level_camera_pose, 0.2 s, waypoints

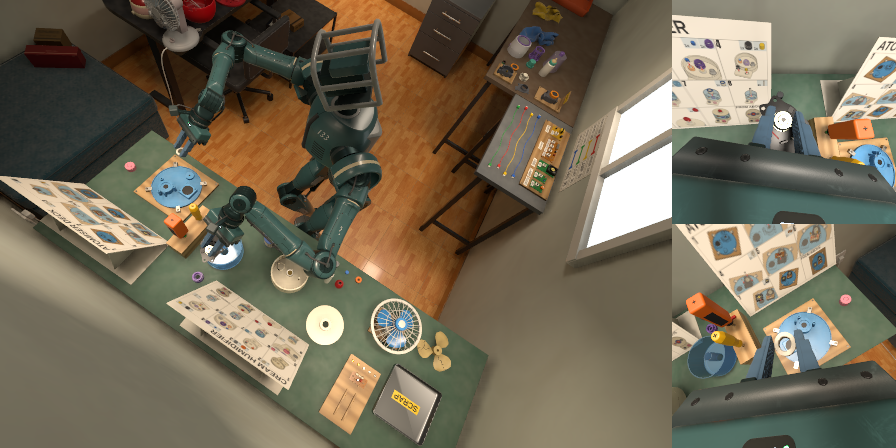R -350 995 662, -53 74 -42, -61 1 79, 29. L -207 981 314, -48 75 -46, -68 1 73, 25. Base. Camera 1273, 17 91 39, 98 -18 0
R412749415447574458439501579029 L448745328452575454432501573025 B500500500

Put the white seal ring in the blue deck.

R412749415447574458439501579027 L448745328452575454432500573000 B502484485
